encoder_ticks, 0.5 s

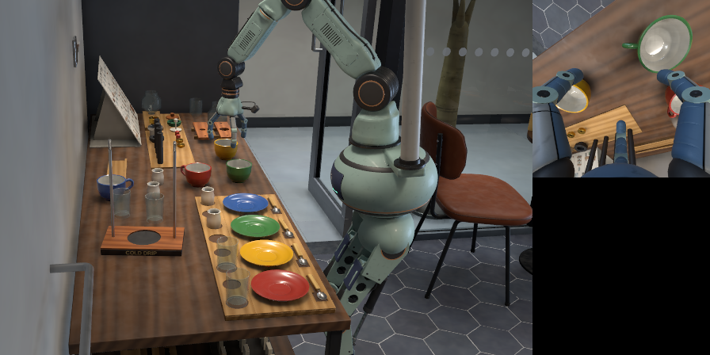R joints 28 34 106 4 35 -71, 422 -230 124, -1 -1 -100, 76 65 -1, 114, tips 0 -67 147, 55 32 147, -56 32 147. Torso joints 304. Base. Camera 499 1905 834, -9 -92 -37, -100 8 5
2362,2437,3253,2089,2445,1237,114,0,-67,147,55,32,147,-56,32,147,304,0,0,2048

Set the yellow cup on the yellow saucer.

2476,2555,3087,2110,2498,1336,104,0,-62,147,51,30,147,-51,29,147,304,0,0,2048
